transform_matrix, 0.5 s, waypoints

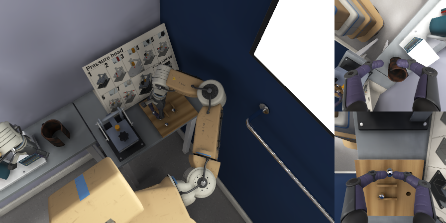R 433 -286 883, -5 23 -97, 99 13 -2, 11, tips 0 -15 130, 0 13 130. L 402 216 1023, 0 -1 -100, 59 81 0, 27, tips 0 22 130, 0 -22 131. Base. Camera -76 -118 2080, 37 -17 -91, -42 -91 0
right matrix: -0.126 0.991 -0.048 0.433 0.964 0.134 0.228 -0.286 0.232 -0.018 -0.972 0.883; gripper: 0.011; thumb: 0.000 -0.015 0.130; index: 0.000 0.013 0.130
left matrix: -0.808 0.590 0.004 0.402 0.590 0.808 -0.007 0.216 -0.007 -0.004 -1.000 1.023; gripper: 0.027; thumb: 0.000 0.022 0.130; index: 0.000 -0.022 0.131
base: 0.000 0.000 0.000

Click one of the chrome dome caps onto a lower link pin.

right matrix: 0.260 0.952 -0.163 0.428 0.538 -0.002 0.843 -0.236 0.802 -0.307 -0.513 0.896; gripper: 0.000; thumb: 0.000 -0.001 0.121; index: 0.000 -0.009 0.117
left matrix: -0.808 0.590 0.004 0.402 0.590 0.808 -0.007 0.215 -0.007 -0.004 -1.000 1.023; gripper: 0.026; thumb: 0.000 0.021 0.130; index: 0.000 -0.021 0.131
